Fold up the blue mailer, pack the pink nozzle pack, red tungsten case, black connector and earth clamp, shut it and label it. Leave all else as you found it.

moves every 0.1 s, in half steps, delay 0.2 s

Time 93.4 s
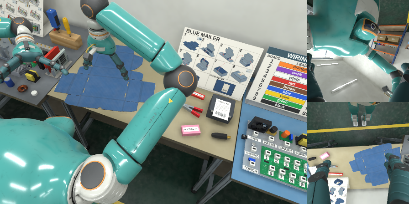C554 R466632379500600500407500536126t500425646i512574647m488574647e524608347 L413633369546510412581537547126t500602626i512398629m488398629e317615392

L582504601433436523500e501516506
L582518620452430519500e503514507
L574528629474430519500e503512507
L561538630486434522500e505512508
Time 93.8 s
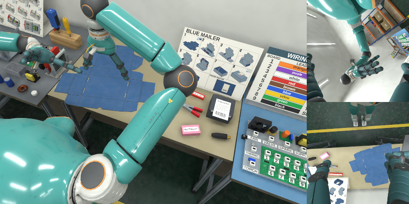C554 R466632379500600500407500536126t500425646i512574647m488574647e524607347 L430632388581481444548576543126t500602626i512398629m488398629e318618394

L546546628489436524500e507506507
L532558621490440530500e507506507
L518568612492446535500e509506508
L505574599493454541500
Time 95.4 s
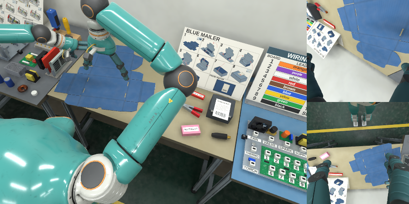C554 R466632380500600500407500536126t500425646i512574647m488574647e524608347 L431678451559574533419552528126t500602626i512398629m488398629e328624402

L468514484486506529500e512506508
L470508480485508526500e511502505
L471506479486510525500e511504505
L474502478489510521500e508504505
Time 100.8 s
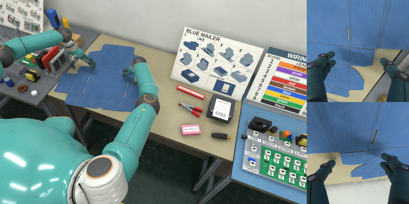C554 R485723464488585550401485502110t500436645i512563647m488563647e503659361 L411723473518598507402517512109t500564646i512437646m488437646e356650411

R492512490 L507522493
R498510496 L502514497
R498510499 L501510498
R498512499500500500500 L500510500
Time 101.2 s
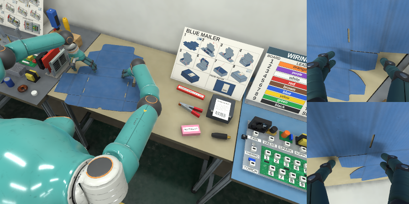C554 R484725462488585551401485502110t500436645i512563647m488563647e505660360 L412727472518598507402517512109t500564646i512437646m488437646e357652410

L500508500
hold
Rt500500501
hold
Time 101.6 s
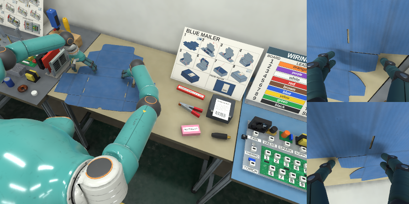C554 R483725462489585551401486502110t500436645i512563647m488563647e504661360 L412727472517598507402516512109t500564646i512437646m488437646e358652410

R499510497 L501506498t500501500
R492506487 L508504488
R485504479498502506500e534496488 L514502475
R493498470495512516500 L515500467498504496500e475492498
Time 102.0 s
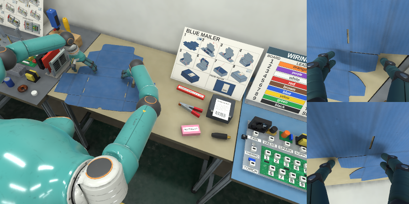C554 R483725462489585551401487501111t500435645i512563647m488563647e506661360 L412727472516598507402515513110t500565645i512437646m488437646e357652410

R507492464491522525500t500504501 L513500465500508496500t500497501e475490498
R518492454489526531500 L518500461500508496500
R521492445489526531500 L521502456501508498500t500496501
R526494434488526530500t500501500 L524502451501508498500t500495501
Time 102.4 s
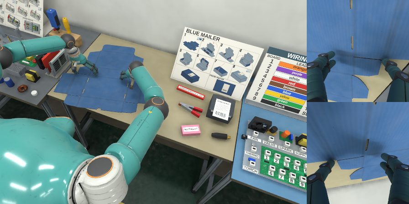C554 R483724456485586550403477511110t500436646i512563647m488563647e516659355 L415727465518598507403516517113t500567645i512437646m488437646e353650410

R528496428488526530500 L524502449499510497500
R531496422488526530500t500498499 L525502447499510497500t500494501
R531496420488526530500 L528502446501508498500
R531496422489526528500t500495499 L529502445501508498500
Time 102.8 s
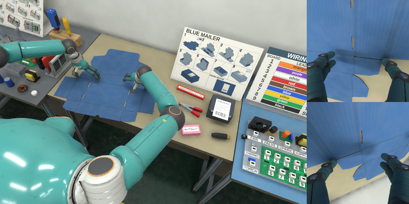C554 R488721442477585547414459530106t500440646i512563647m488563647e531660344 L420727455518598507404516524111t500566645i512437646m488437646e349650410

R530498424489526528500t500494499 L529502445501510498500
R530498429488526530500t500494499 L524504449501510498500t500496501
R532498435489526528500t500493499 L520504454499510497500
R530500446489524528500e532496442 L517504459499508497500t500498501
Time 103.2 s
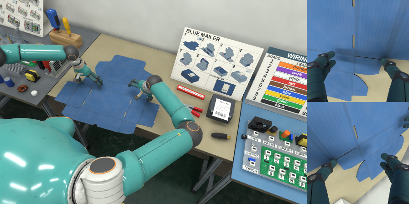C554 R494719426468583546431447549107t500439646i512563647m488563647e543661328 L426727444519598508406516531108t500562645i512437646m488437646e349649410

R529500459490524527500t500493498 L513502468501508498500t500499501
R527492480492516516500t500493498 L505492489t500500501
R524482499495506508500t500488498i500504500m500504500 L498480506e496484502
R521474516496510514500t500486499i500510500m500510500 L503474492500500500500t500502499e498478503
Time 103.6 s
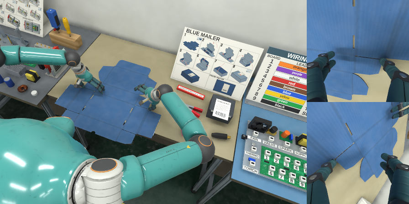C554 R500718416461579547452439563108t500438646i512563647m488563647e548660319 L429727436520598507409516537107t500561646i512437646m488437646e348649409

R521480523493520522500t500493500 L511478464502500501500t500502499
R521486523491524525500t500499501 L515480448502498504500t500502499
R522486521489524524500 L517482444504498505500
R522488521491524525500 L518490443504500505500
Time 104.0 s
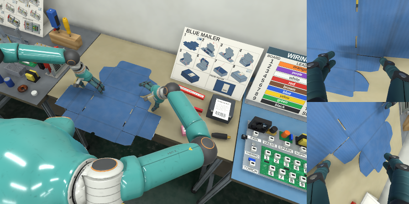C554 R505713419456576547466437570126t500424645i512573647m488573647e548660319 L431722432520598508409515537108t500563646i512437646m488437646e348645410

R522490521491524525500 L515496443504500505500
R523494520491526525500 L514502442
R523494520491526525500 L515506440502500504500
R521498519493524526500 L515510440504498505500
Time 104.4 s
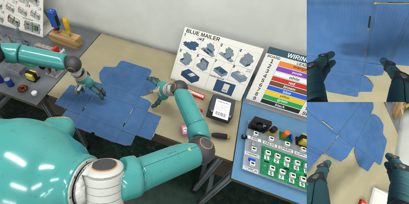C554 R510710424451571550491439579126t500426645i512573647m488573647e547662321 L434720420516598512408511537109t500563646i512437646m488437646e351645411

R522500517493524526500 L516510442504498505500
R524502515494524527500 L515512440502500504500
R522504514497524527500 L514510442502500504500
R522508514497524527500 L514510442502498504500e540508500
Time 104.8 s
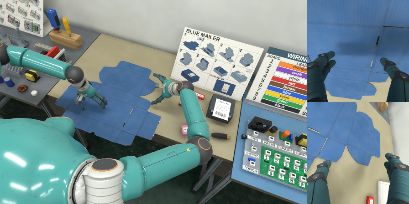C554 R515709429447563556521445581126t500426645i512573647m488573647e545665321 L438722405513598515407507537109t500563646i512437646m488437646e358648411

R523510512497524527500 L516510442504498505500
R521512511497524527500 L516510442504500505500
R522518510497526527500 L514512442502500504500
R521516511497526527500 L514510442503500502500
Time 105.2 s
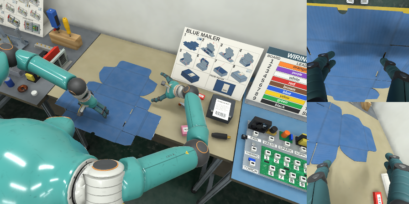C554 R519710431445555563542453577126t500426645i512573647m488573647e544670320 L440724394510598517407503536109t500563646i512437646m488437646e368650411

R520518513497524527500 L513510447503500502500
R520524517495524526500 L507506467
R521528523494524527500e482520517 L503502488
R521530526494524527500
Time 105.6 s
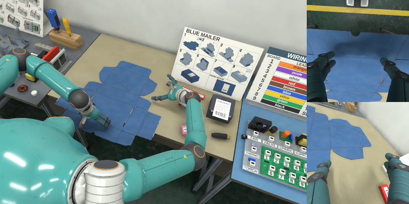C554 R524714434448546572564466569126t500426645i512573647m488573647e541675320 L443726382508598519407500536109t500563646i512437646m488437646e376654410

R518530524494522524500
R511520512496514514500
R504508505
hold
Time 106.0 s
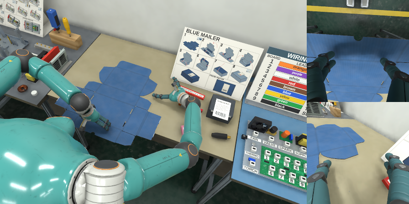C554 R528720440451539578580483558126t500426645i512573647m488573647e537679324 L443726382508598519407500536109t500563646i512437646m488437646e376654410

R500500500500500500500
R500500500 L499504502
R499504502 L493516503
R496508502 L487526506
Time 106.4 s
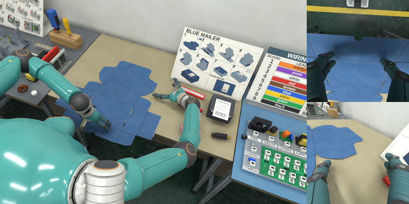C554 R529720440452539578580484557126t500426645i512573647m488573647e537679324 L443726382508598519407500536109t500563646i512437646m488437646e376654410

R495508504 L491528503
R493508503 L497524501
R493508503 L500522500
R492508505 L500520500
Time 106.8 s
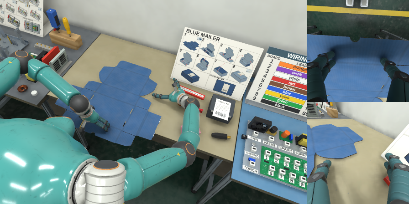C554 R528721440452539578580484557126t500426645i512573647m488573647e535680325 L442731383508598519407500536110t500563646i512436646m488437646e374657409

R478506512
R460504517 L498506499
R452504519
R453504522 L500502500501500503500
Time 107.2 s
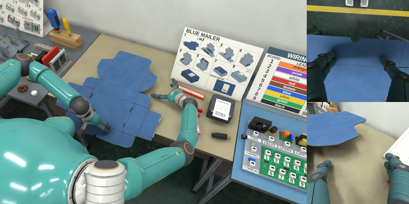C554 R523723443452539578580484557126t500426645i512573647m488573647e534681326 L442734382508598519407501536110t500564646i512437646m488437646e374659409

R453508522493502503500
R456510519487502506500 L500498500
R475506513491502503500 L500492500m500501501
R492502505 L501484506
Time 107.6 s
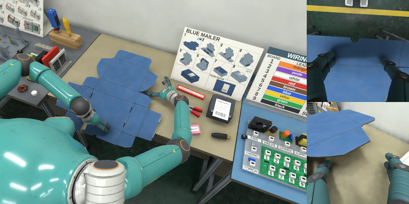C554 R514724447452541577581487557126t500426645i512573647m488573647e531681330 L441734382507598520407500536110t500564646i512437646m488436646e375659409

L512472529
L523464553
L528472568
L529484573
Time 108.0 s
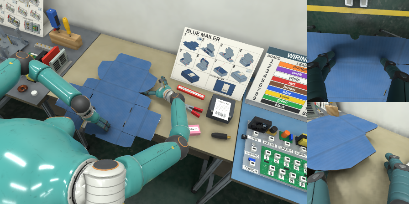C554 R512725448452543577581489557126t500426645i512573647m488573647e530681331 L443729387507598520407499536110t500564645i512437646m488437647e374654410

L531488577e505478503
R498500499497500501500 L528496575e509484501
R493504500492496502500 L525522561
R485508497488492504500 L518546545
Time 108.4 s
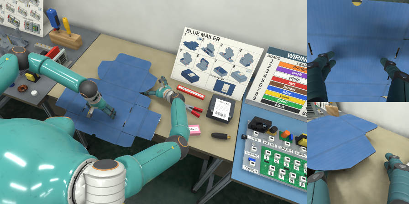C554 R512725448452543576581490557126t500426645i512573647m488573647e530680331 L450726405507598519407499536110t500564645i512437646m488437647e375650411

R476504489490488505500 L508538524
R471492482495486504500e512490496 L499526513
R470484480499486502500 Li500504502
R469478485499486502500
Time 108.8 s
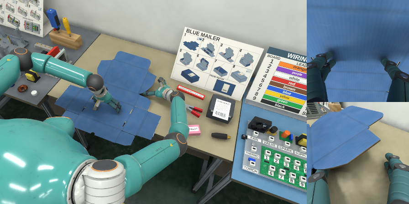C554 R507726445445547570577495564126t500428646i512573647m488573647e530679333 L453729410508598518407501537113t500565645i512434645m488437647e376652410

R468476484499484502500t500494498 L497522505503498502500i500505503
R469474482499484502500t500489496 L495522504506498502500t500497501
R470474480499486502500t500486495 L493522503517500496500i500505503
R468476479497486501500t500484493 L493522500526500493500t500496502
